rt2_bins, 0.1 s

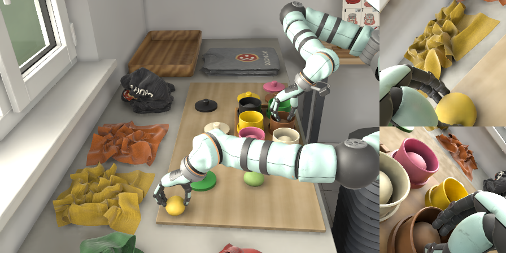R 443 -40 81, 0 0 -100, 100 0 0, 20, tips 13 23 105, 20 55 105, 5 56 105. L 745 316 40, 0 0 -100, -100 0 0, 40, tips 13 -13 104, 20 -66 105, 5 -66 105. Base. Camera 603 987 690, 12 -84 -53, -99 -11 -5

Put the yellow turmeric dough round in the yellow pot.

0 128 128 130 128 128 128 173 128 127 128 128 128 128 127 126 128 128 128 128 128 128 128 176 128 128 128 128 128 128 128 128 128 128 128 128
